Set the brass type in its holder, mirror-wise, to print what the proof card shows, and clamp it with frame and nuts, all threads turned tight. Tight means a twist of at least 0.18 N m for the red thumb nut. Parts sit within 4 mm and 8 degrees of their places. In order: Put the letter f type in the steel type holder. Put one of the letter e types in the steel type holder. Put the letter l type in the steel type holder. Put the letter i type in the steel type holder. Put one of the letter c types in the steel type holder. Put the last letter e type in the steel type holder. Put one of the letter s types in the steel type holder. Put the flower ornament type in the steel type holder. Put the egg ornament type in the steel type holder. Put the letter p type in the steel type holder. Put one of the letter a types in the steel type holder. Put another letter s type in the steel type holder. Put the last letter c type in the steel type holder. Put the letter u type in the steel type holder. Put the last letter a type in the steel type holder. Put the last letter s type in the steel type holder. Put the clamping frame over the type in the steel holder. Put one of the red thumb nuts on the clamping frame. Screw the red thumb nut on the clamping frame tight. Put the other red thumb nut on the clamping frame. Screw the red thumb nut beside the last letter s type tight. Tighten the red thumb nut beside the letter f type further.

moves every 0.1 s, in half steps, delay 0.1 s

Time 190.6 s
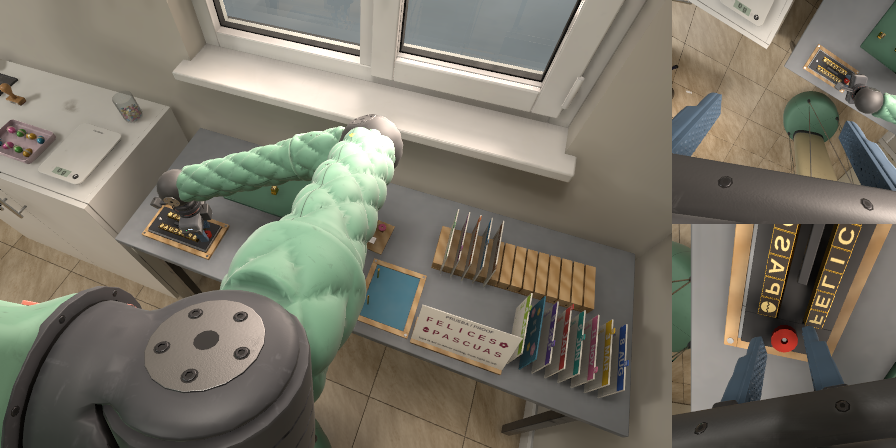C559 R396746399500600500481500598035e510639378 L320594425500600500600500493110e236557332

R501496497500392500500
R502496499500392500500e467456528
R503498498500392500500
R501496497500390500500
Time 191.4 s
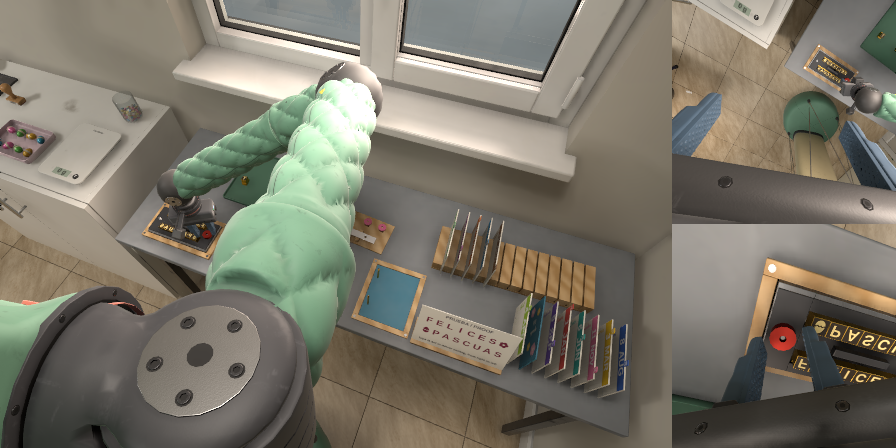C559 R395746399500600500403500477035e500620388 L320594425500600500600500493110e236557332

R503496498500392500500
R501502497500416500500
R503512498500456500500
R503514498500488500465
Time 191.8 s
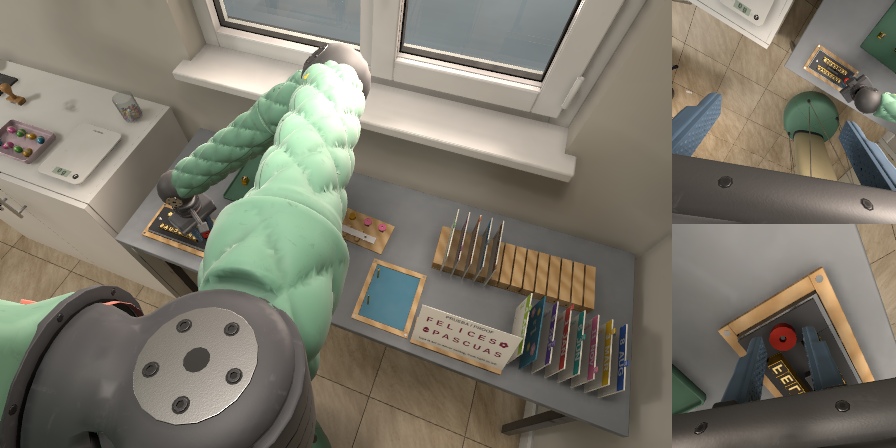C559 R395747399500600500438500421035e495613391 L320594425500600500600500493110e236556332

hold
R501498497500502500500
hold
R501498497500524500500e496512498
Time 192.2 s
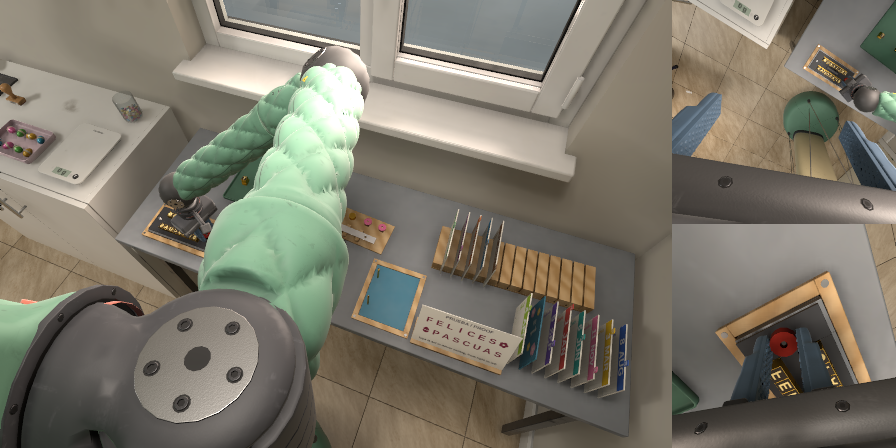C559 R396748399500600500440500420024e494614391 L320594425500600500600500493110e236556332

R501498497500568500500
R501498497500600500500
R501498497501610502500e518546483
R501498497501610502500
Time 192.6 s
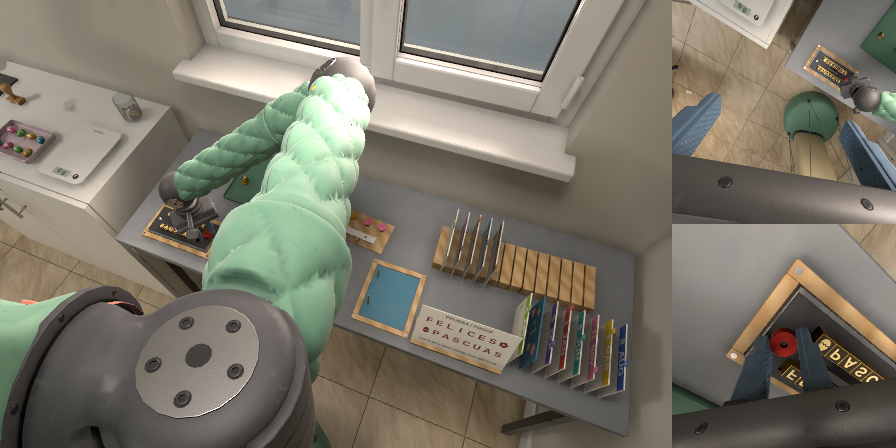C559 R396748399500600500404500470024e499620389 L320594425500600500600500493110e236557332

R499498498500610500500
R499498498500608500500e515548478
R499498498501610502500
R499498498501610502500e514550476
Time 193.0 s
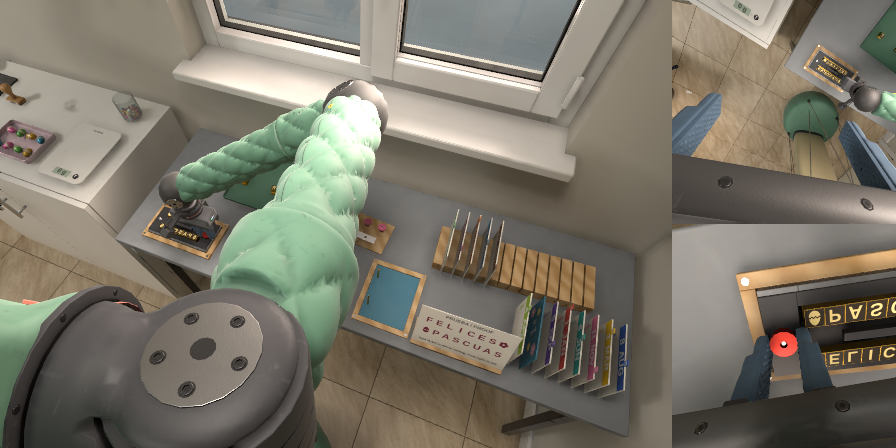C559 R396748399501600500408501540024e503627386 L320594425500600500600500493110e236556332

R499498498501608502500
R499498498501612502500
R499498498501610502500e509552472
R499498498501612502500
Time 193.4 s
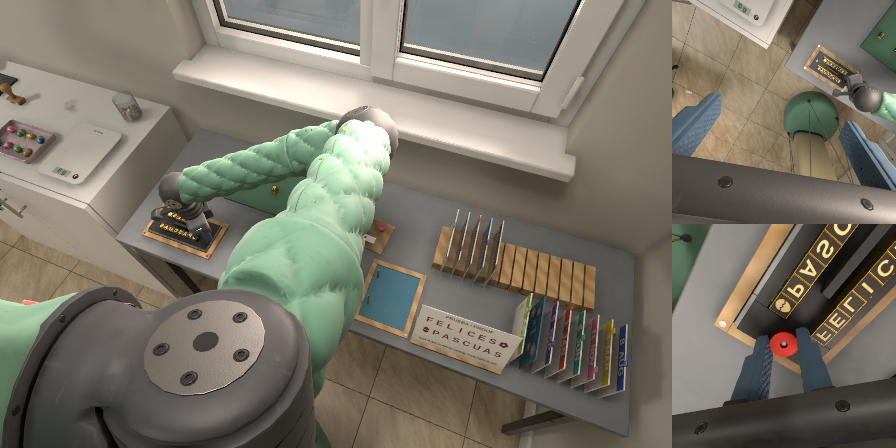C559 R396748399501600500475500597024e508639379 L320594425500600500600500493110e236557332

R499498498501610502500e505552469
R499498498501608502500
R499498498501610502500e502554467
R499498498499610503500
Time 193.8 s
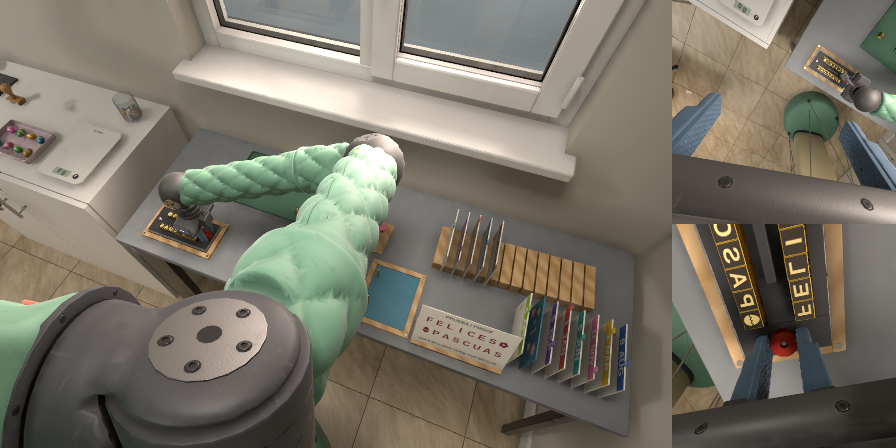C559 R396748399501600500544499590024e511647373 L320594425500600500600500493110e236556332

R499498498501608502500
R499498498501608502500e496554461
R498498497501610502500
R498498497501612502500e491554459
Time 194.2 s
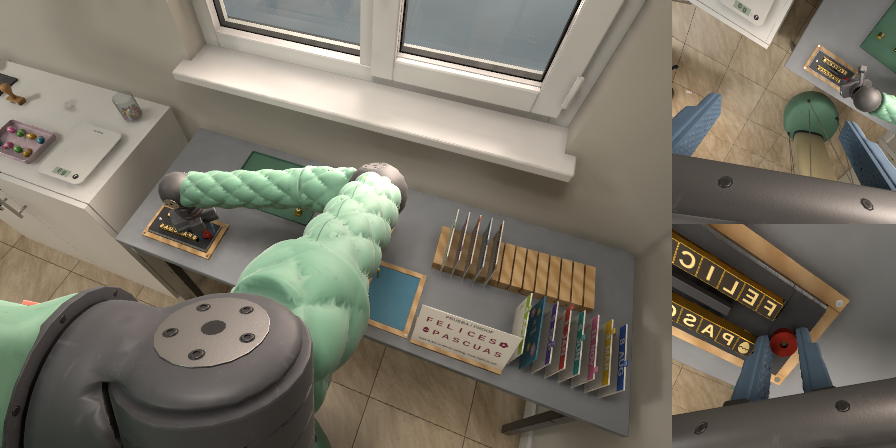C559 R396748399501600500595499531024e512658365 L320594425500600500600500493110e236557332

R498498497501610502500
R498498497499588503500
R498498497499542503500
hold
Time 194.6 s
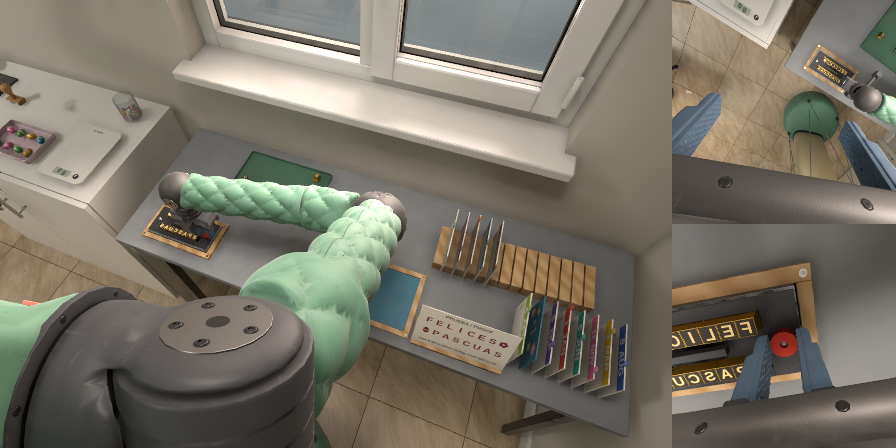C559 R396748399501600500593499464023e512668356 L320594425500600500600500493110e236557332

hold
R499498498501500502512
hold
hold
hold
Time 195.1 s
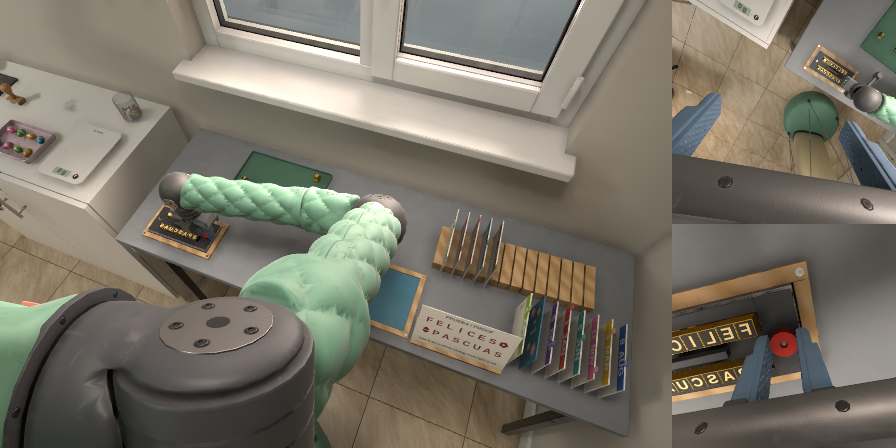C559 R396748399501600500593500462027e512669355 L320594425500600500600500493110e236557332

R501496497
R502486496
R503478498500492500500e496486516
R503482498500456500500e495468532
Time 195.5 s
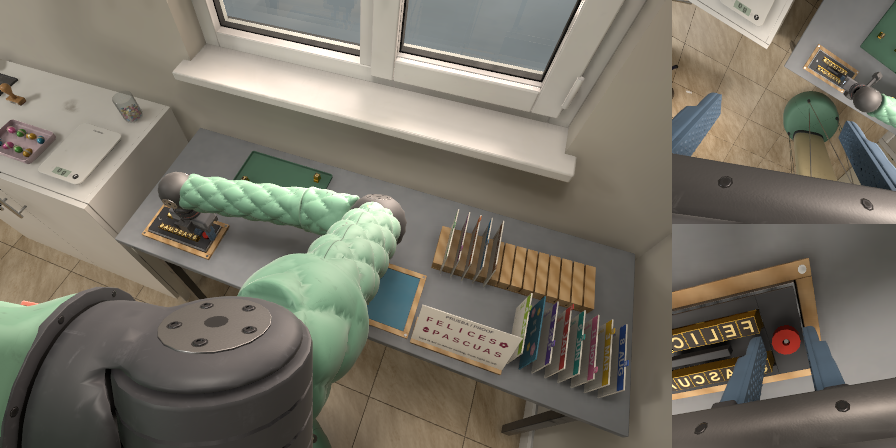C559 R395748398500600500593500462035e512669355 L319594425500600500600500493110e236557332

R502492499500414500500e492454543
R502496499500394500500e490448547
R502496499500392500500
R501496497500392500500
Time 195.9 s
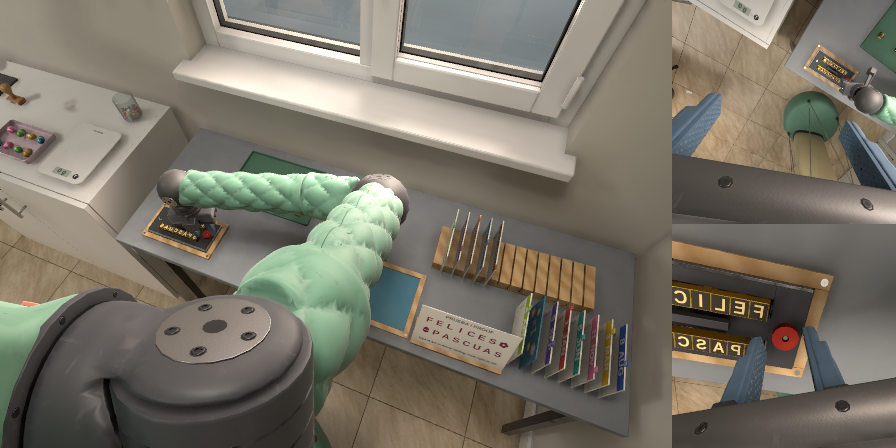C559 R396746399500600500599500514035e513660363 L320594425500600500600500493110e236556332

R501496497500390500500e483448542
R501496497499390498500
R502496499499392498500
R501498497498394501500e479454535
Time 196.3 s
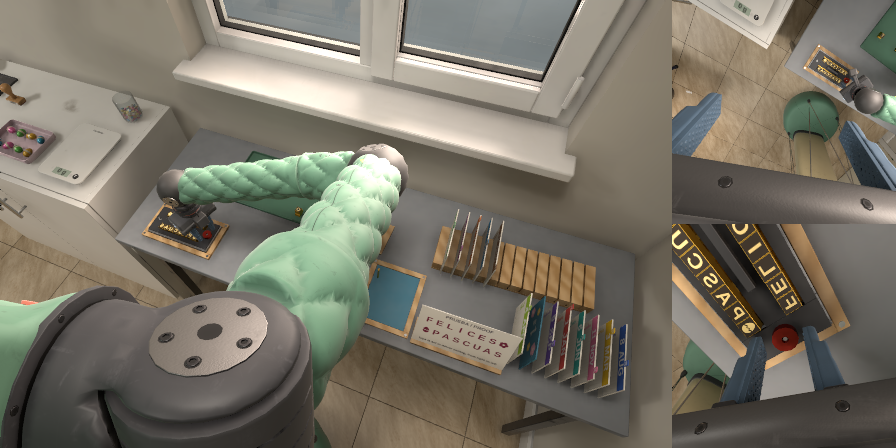C559 R395746399500600501558499582035e512649371 L320594425500600500600500493110e236556332

R503496498498394501500
R503496498500390500500
R502496496500392500500e472456532
R501496497500392500500
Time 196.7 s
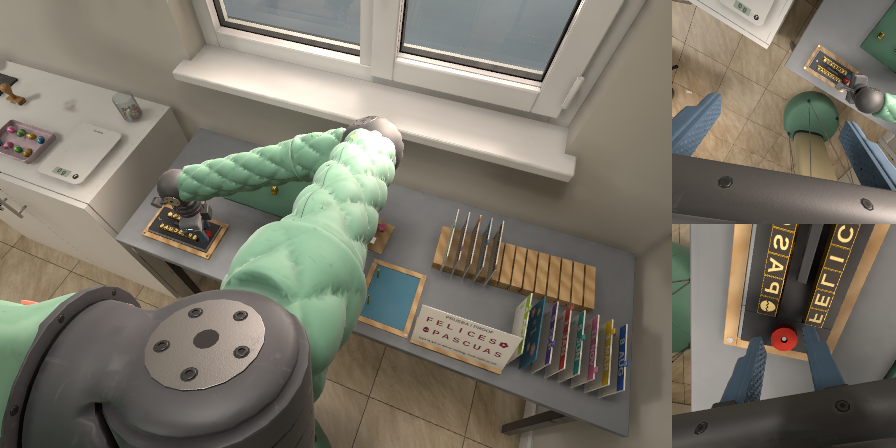C559 R396746399500600500481500598035e510639378 L320594425500600500600500493110e236556332

R499496498500390500500
R501498497500392500500e468458525
R503496498500392500500
R502496499500390500500
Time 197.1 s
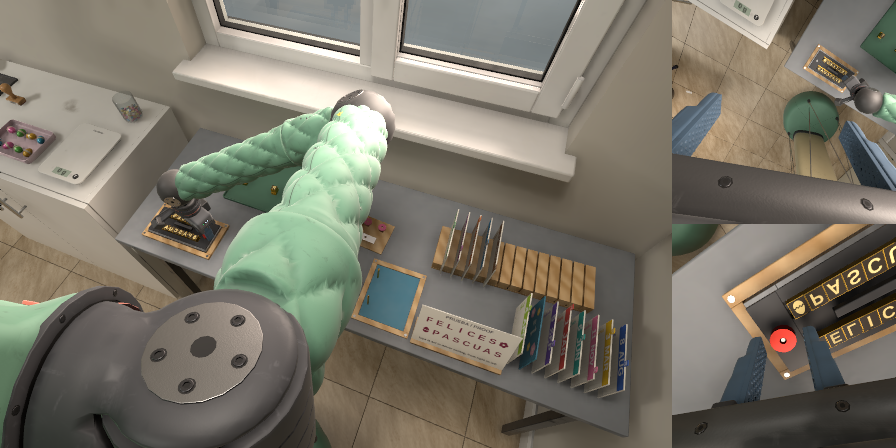C559 R395746399500600500417500555035e505629384 L320594425500600500600500493110e236557332

R502498496499392498500e464466521
R503496498500390500500
R502496499500390500500e464464518
R501498497500392500500
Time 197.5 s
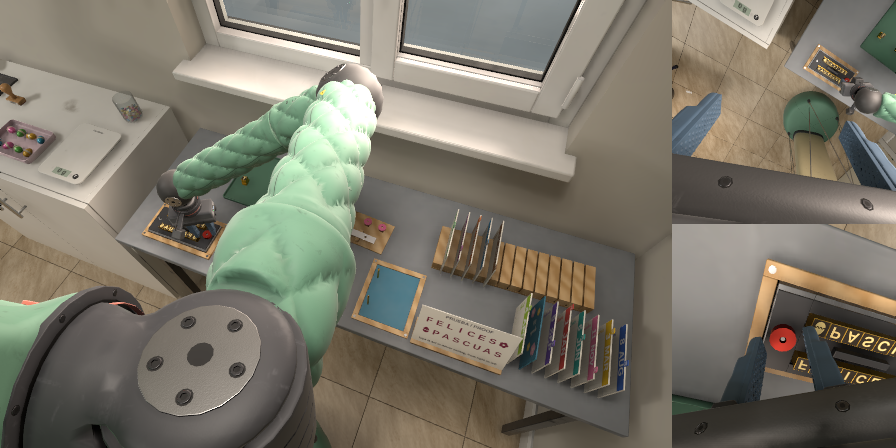C559 R395746399500600500403500476035e500619389 L320594425500600500600500493110e236557332

R499498498500398500500
R502508496500436500500
R503514498500476500465
R502512496
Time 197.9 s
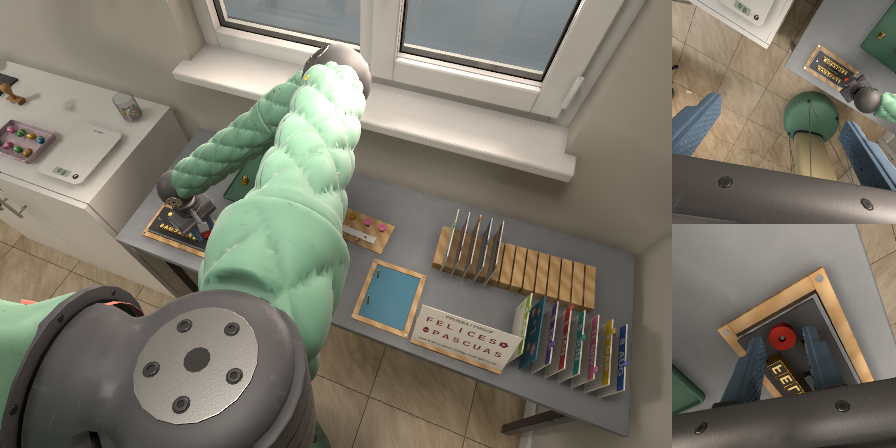C559 R395747399500600501438500421035e495613391 L319594425500600500600500493110e236556332

hold
R501498497
R501498497500508500500e487506501
R501498497500546500500
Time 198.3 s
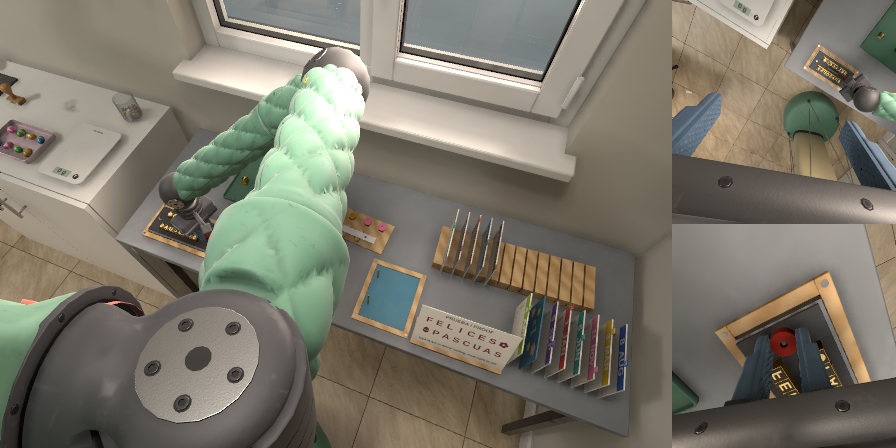C559 R396748399500600500440500420022e495614391 L320594425500600500600500493110e236556332

R501498497500586500500
R501498497500606500500
R501498497501612502500e517550481
R501498497501608502500
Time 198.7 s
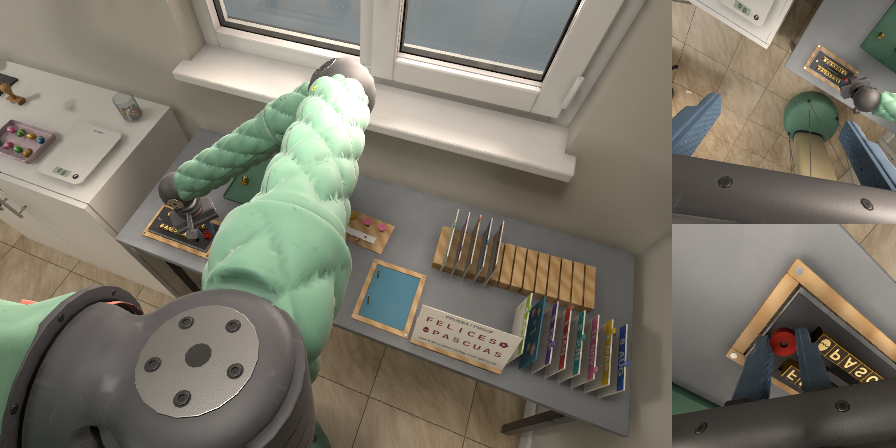C559 R396748399501600500408501461022e498620389 L320594425500600500600500493110e236556332

R501498497501610502500
R499498498501610502500e515550478
R499498498501610502500
R499498498501612502500
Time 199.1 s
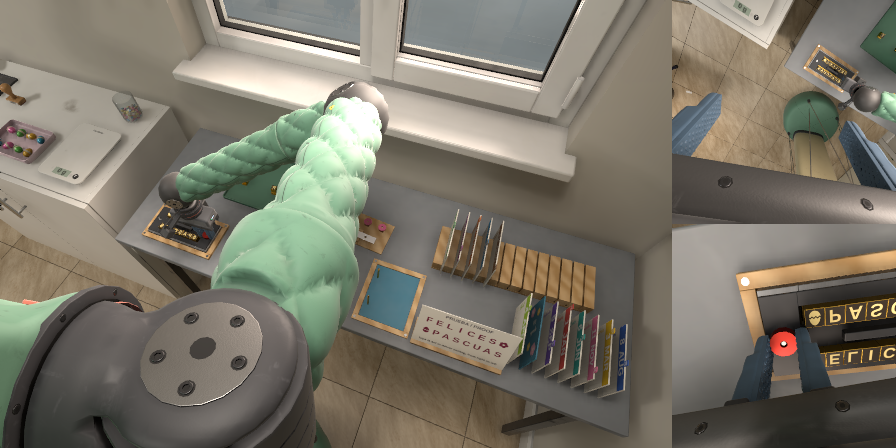C559 R396748399501600500408501539022e503628385 L320594425500600500600500493110e236557332

R499498498501610502500e512552472
R499498498501610502500
R499498498501612502500e508552470
R499498498501610502500
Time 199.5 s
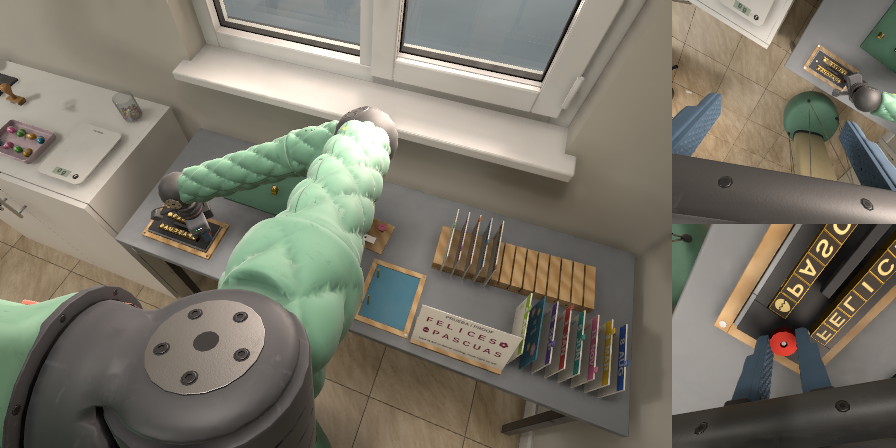C559 R396748399501600500465500594022e508638379 L320594425500600500600500493110e236556332

R499498498501610502500e505554468
R499498498501610502500
R499498498501608502500e501554465
R499498498501610502500
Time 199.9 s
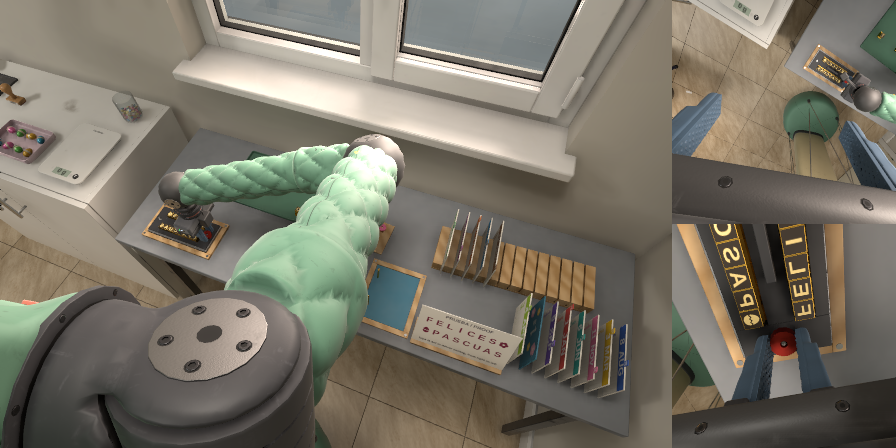C559 R396748399501600500544500590022e511649372 L320594425500600500600500493110e236556332

R499498498501610502500e497554463
R499498498501612502500
R499498498501610502500
R499498498503612501500e490556458
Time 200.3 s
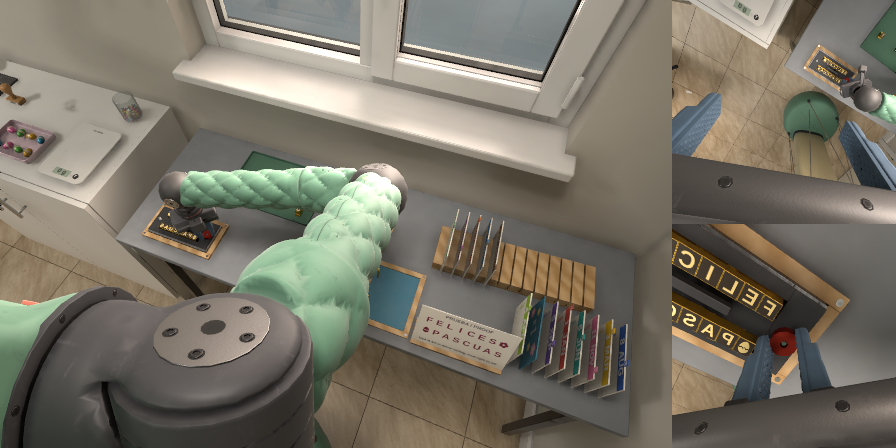C559 R396748399501600500595499531022e513660364 L320594425500600500600500493110e236556332

R499498498501604502500
R499498498501566502500
R499498498501524502500
hold
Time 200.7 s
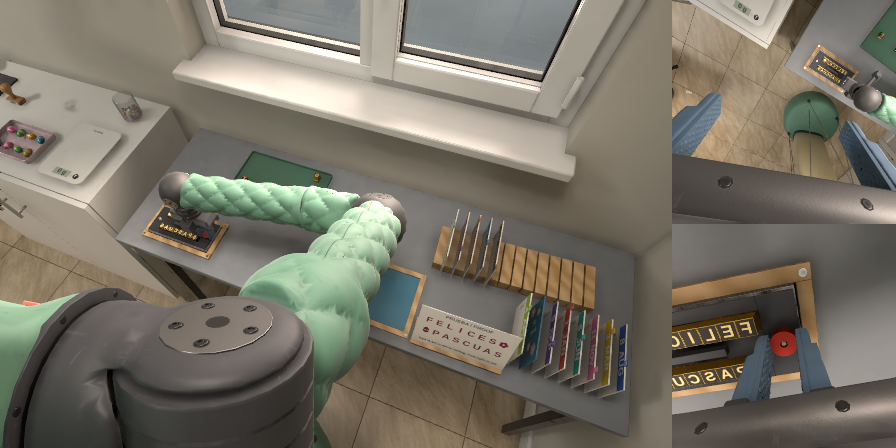C559 R396749399501600500593499464022e512669356 L320594425500600500600500493110e236557332

hold
R499498498501500502513
hold
hold
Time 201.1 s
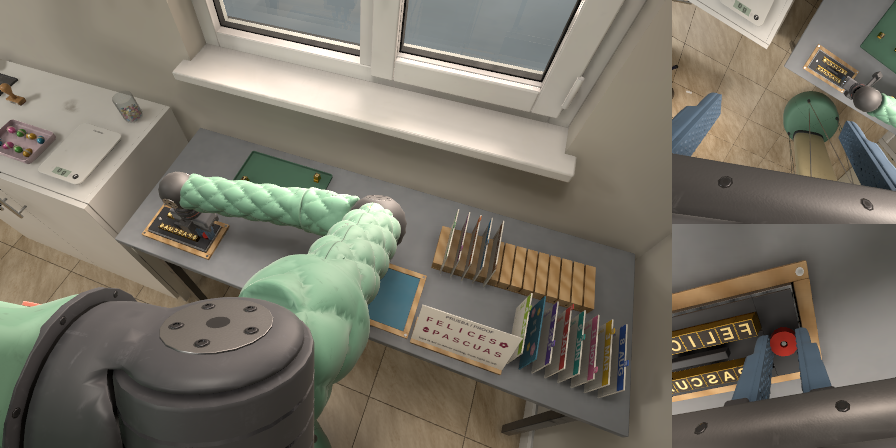C559 R396749399501600500593499462028e512670355 L320594425500600500600500493110e236557332

hold
hold
R503486498
R503478498500492500500
